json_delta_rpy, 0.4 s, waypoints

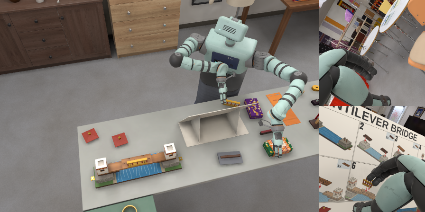R 440 104 165, 19 42 -89, 97 5 23, 42, tips 13 12 104, 17 66 105, 3 67 105. L 722 448 211, 25 28 -93, -90 -29 -33, 41, tips 13 -13 105, 18 -66 105, 3 -66 105. Base. Camera 1607 182 1445, -57 -26 -78, -42 91 0

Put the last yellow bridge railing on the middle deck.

{"right": {"position": {"x": 0.5, "y": -0.4, "z": -0.2}, "thumb": {"thumb_x": 0.2, "thumb_y": -0.1, "thumb_z": 0.0}, "index": {"index_x": 0.0, "index_y": 0.2, "index_z": 0.0}, "middle": {"middle_x": 0.0, "middle_y": 0.7, "middle_z": 0.0}}, "left": {"position": {"x": 0.6, "y": -0.6, "z": -0.3}, "grip": 0.50, "thumb": {"thumb_x": 0.1, "thumb_y": -0.1, "thumb_z": 0.0}, "index": {"index_x": 0.6, "index_y": -0.3, "index_z": -0.1}, "middle": {"middle_x": 0.6, "middle_y": 0.6, "middle_z": 0.2}}, "base": {"forward": -21.8, "left": 41.5, "turn_left": -0.8}}
